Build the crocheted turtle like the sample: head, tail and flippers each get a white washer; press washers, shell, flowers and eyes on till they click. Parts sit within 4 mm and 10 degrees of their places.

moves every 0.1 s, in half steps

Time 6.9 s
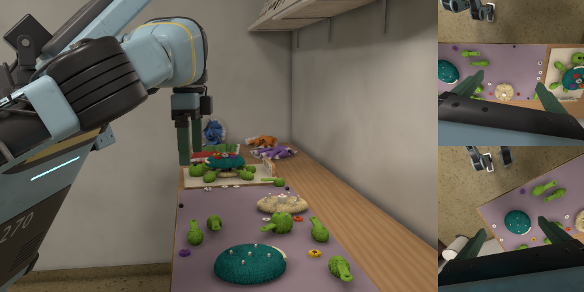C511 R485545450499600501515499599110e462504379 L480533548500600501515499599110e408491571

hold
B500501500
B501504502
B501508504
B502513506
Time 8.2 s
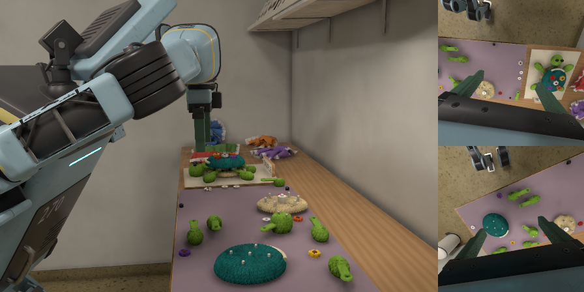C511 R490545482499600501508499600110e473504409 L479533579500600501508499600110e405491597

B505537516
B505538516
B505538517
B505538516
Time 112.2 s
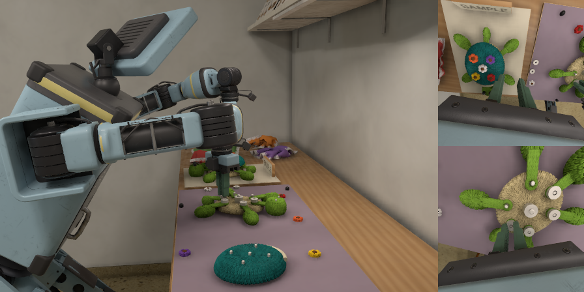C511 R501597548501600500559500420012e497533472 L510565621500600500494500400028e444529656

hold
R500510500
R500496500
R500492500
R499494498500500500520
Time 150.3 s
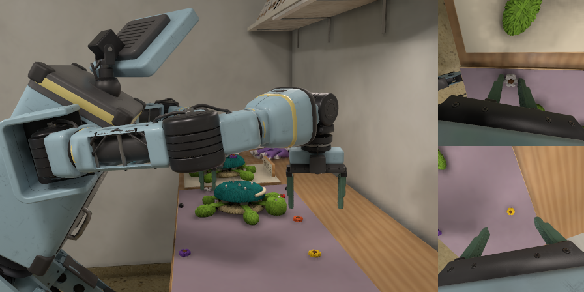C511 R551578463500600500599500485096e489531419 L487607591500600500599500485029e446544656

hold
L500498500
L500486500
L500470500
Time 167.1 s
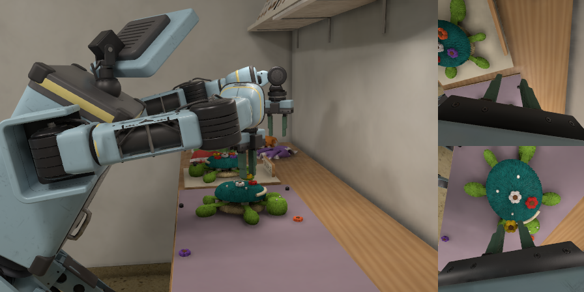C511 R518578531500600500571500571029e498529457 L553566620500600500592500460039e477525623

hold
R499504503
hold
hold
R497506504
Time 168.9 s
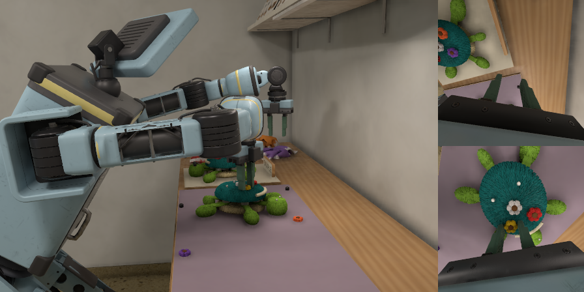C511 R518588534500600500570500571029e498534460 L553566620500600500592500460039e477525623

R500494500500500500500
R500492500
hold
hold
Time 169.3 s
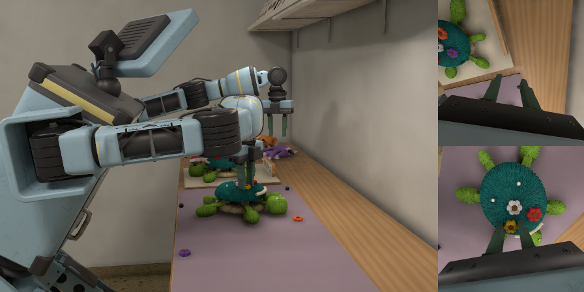C511 R518587534500600500570500571029e498534460 L553566620500600500592500460039e477525623

hold
R500500500
R500502500
hold
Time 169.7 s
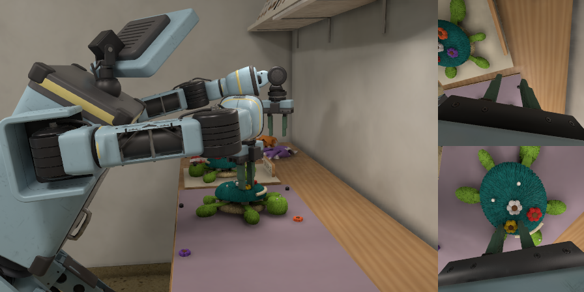C511 R518587533500600500570500571029e498534460 L553566620500600500592500460039e477525623

R498502501500500500510
hold
hold
hold
R502498499
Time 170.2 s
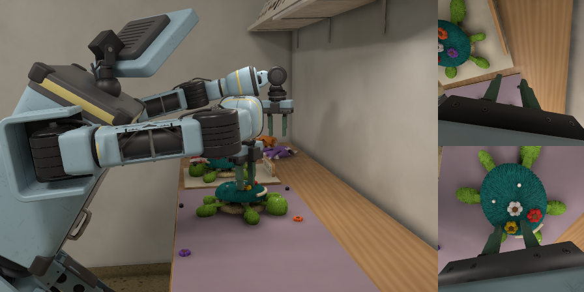C511 R518587534500600500570500571039e498534460 L553566620500600500592500460039e477525623

R502486499
R505474497500504500500
R530474485500524500500
R558478468500546500503e498484487
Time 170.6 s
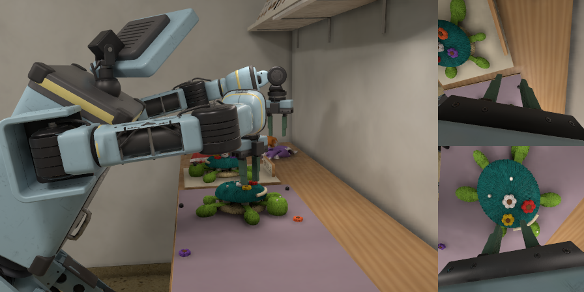C511 R522583531500600500578500562039e498532459 L553566620500600500592500460039e477525623

R581486456500564500500e498488487
R592498451500574500504e498494492
R596514446500578500500e501510497
R593528448499574498500e501516506
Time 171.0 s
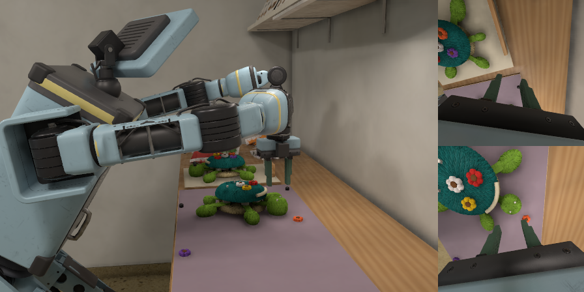C511 R542584520499600500599501512043e498531458 L553566620500600500592500460039e477525623

R574554460499558498500
R552568474501540497500
R524568485500522500500
R511542495
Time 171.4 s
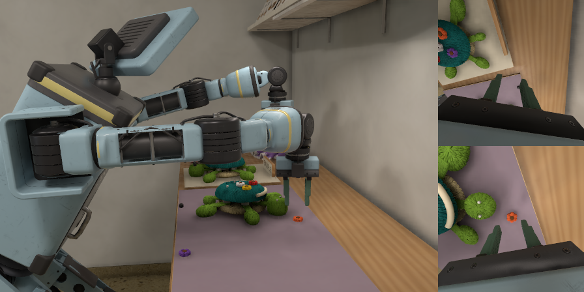C511 R551596515499600500599501485043e498538460 L553566620500600500592500460039e477525623

R503522501499502498500
hold
hold
hold
R500508500
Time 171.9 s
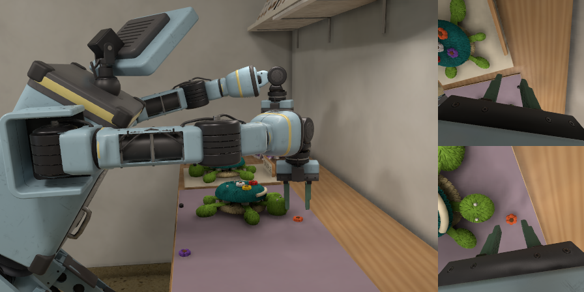C511 R551598515500600499599500485043e498539460 L553566620500600500592500460039e477525623

R503518501
R503530501
R501536502
R498532501
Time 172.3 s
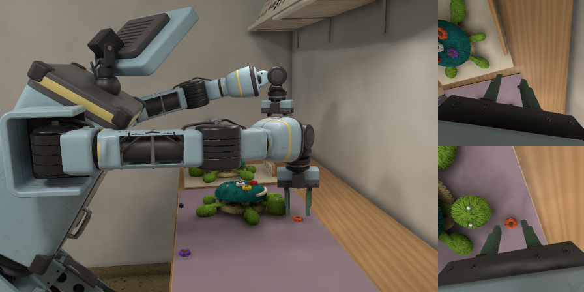C511 R552604515500600499599500485043e498542461 L553566620500600500592500460039e477525623

R500518500502500499460
R500508500500500500460
R500502500500500500460
hold
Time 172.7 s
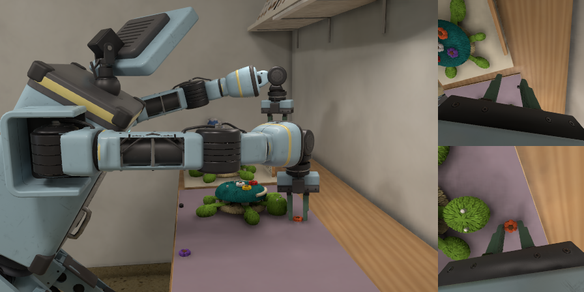C511 R552606515500600500599500485028e498544461 L553566620500600500592500460039e477525623

hold
R500488500
R500472500
R500444500
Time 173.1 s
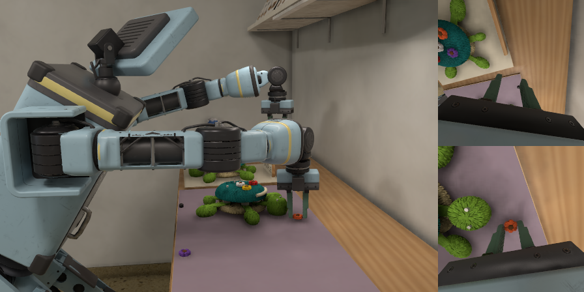C511 R552603515500600500599500485028e498542461 L553566620500600500592500460039e477525623

R498422501
R483404506500506500500
R465404516498512501500
R437426530501522502500
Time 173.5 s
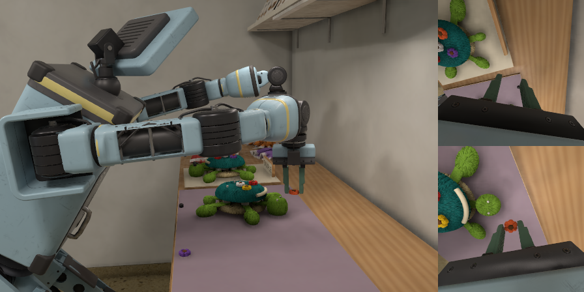C511 R548584517501600500598499481028e498532459 L553566620500600500592500460039e477525623

R409456542501530502500
R396480547500534500500
R393492550500536500500e496482497 Le500502500
R391500551501536502500e496482506
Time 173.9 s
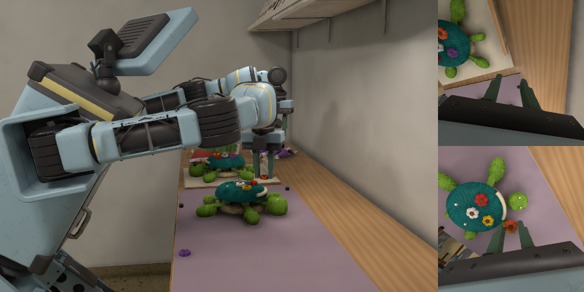C511 R527578527501600500591499458028e497527457 L553566620500600500592500460039e477525623

R393504550501536502500
R402506546501534502500
R416510538501528502500
R444512526501518502500
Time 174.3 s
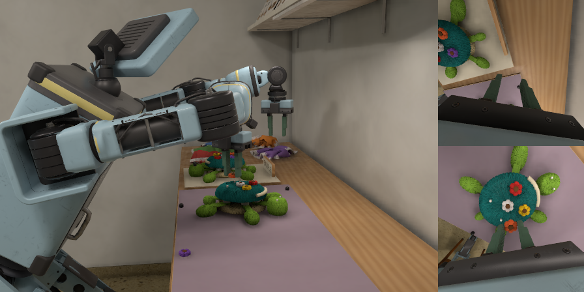C511 R506579536500600500578500437028e497525461 L553565620500600500592500460039e477525623

R469512514501510502500
R488508506500506500500
R496504502500502500500
hold
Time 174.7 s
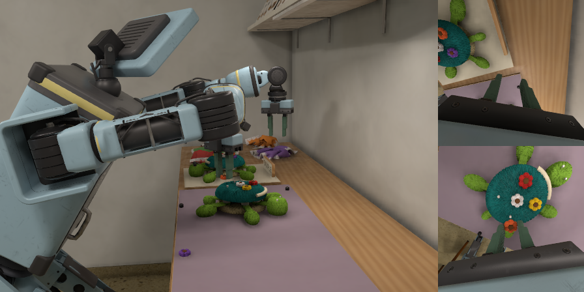C511 R502581538500600500574500433028e497526462 L553566620500600500592500460039e477525623

hold
R505508504
R509518509
R509524509
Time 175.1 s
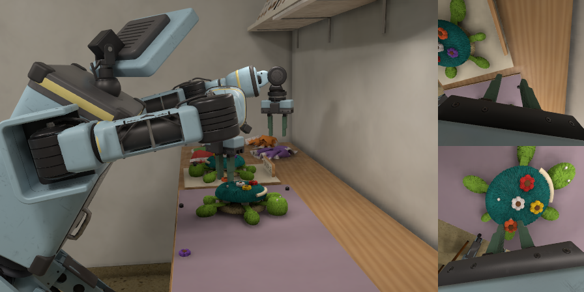C511 R503583540500600500574500433028e497527463 L553566620500600500592500460039e477525623

R507526505
R503522501
R500518500
R500514500
